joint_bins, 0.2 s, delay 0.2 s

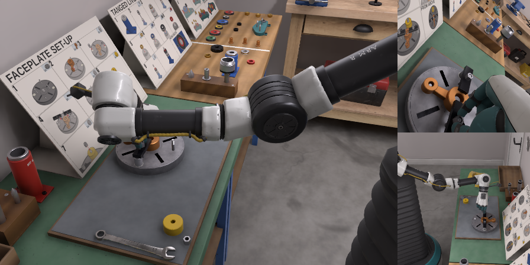R joints 49 13 41 -26 -103 108, 521 -463 89, 0 0 -100, -54 -84 0, 2, tips 17 35 124, 16 59 126, 7 45 63, -11 42 56, -22 41 51. Torso joints 428. Base. Camera 520 268 633, -15 -80 -58, -98 19 0

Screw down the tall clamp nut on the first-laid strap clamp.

100 136 175 144 153 66 30 128 126 128 128 129 127 128 128 130 129 125 131 128 126 130 128 128 128 128
